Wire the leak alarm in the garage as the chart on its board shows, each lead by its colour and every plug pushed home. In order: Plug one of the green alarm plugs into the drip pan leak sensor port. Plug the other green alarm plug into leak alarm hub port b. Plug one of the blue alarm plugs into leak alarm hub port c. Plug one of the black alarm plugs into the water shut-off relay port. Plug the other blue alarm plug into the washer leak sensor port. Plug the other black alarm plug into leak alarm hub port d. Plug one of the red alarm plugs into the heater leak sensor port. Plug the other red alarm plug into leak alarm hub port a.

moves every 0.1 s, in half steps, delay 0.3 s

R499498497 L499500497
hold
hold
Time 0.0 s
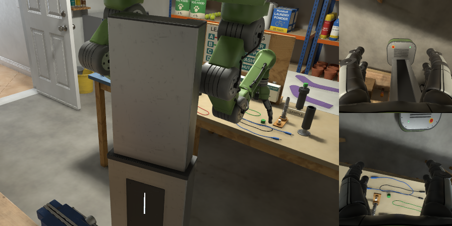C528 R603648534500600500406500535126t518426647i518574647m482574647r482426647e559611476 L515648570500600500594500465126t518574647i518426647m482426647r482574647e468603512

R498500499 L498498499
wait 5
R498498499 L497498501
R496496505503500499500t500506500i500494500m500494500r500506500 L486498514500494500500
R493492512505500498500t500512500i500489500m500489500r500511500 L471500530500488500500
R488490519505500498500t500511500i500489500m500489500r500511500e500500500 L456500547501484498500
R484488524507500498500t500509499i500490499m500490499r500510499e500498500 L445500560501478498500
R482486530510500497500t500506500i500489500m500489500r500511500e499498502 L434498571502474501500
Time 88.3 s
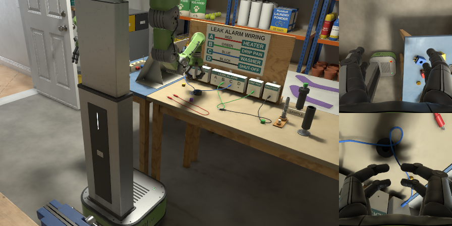C528 R554667692500600501400500498021t518481630i518518631m482518631r482482630e517624628 L364657740500600500564500577126t518574647i518426647m482426647r482574647e404610676

R561504403498440499500
R561504403498440499500
R561502403498442499500
R560502405498442499500
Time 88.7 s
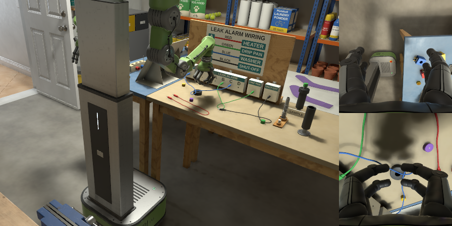C528 R566668672500600501411500455021t518481630i518518631m482518631r482482630e518625616 L364657740500600500564500577126t518574647i518426647m482426647r482574647e404610676

R560504405498440499500
R560506405499440497500
R557512406499444497500
R556520410498450499500
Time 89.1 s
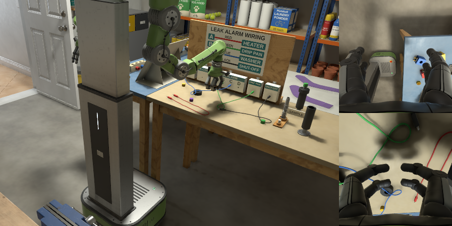C528 R579669652500600500439500421021t518481630i518518631m482518631r482482630e519623608 L364657740500600500564500577126t518574647i518426647m482426647r482574647e404610676

R548530426500464500500
R534538445501478498500
R520538465499488497500
R512528481
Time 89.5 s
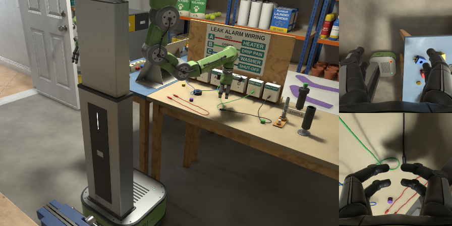C528 R592672632500600500474500403021t518481630i518518631m482518631r482482630e522621603 L364657740500600500564500577126t518574647i518426647m482426647r482574647e404610676

R504516491
hold
hold
hold
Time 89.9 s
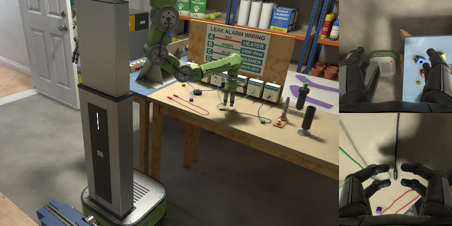C528 R596679626500600500482500402021t518481630i518518631m482518631r482482630e523623601 L364657740500600500564500577126t518574647i518426647m482426647r482574647e404610676

hold
hold
R498500499
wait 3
R494508498506502500500
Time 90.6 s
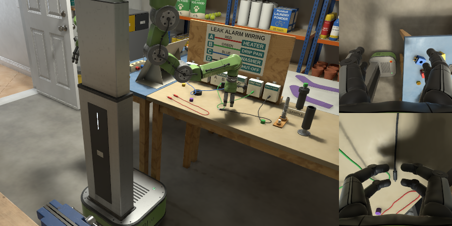C528 R596680626500600500481500402021t518481630i518518631m482518631r482482630e523624601 L364657740500600500564500577126t518574647i518426647m482426647r482574647e404610676

R493520497511502498500
R493534495511502498500
R493542495510500497500
R496536499507500498500
R499524497
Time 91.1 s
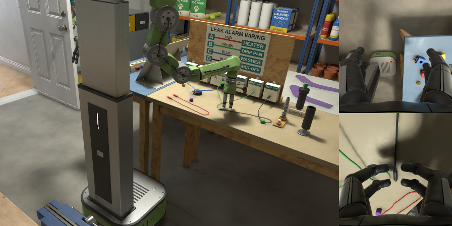C528 R595682626501600504481504402021t518481630i518518631m482518631r482482630e521625600 L364657740500600500564500577126t518574647i518426647m482426647r482574647e404610676

R501514498
R499508497
hold
hold
